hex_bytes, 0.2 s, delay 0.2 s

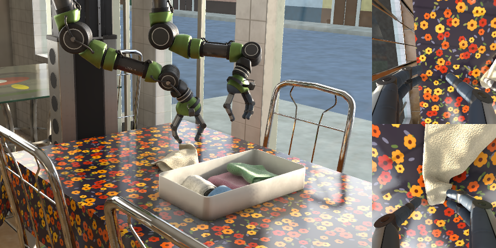R 16 565 1888, 0 100 1, -97 0 -24, 49, tips 0 -34 145, 12 32 147, -12 32 147. L 207 499 1964, 8 99 -11, -85 0 -53, 46, tips 0 32 145, 12 -31 147, -12 -31 147. Base. Camera 1391, 0 26 97, 100 -2 0

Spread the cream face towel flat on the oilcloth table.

8D792879680B7FD6C49C9800800800800800800800800800800800800800800800A1D800800800800800800800800800800800800
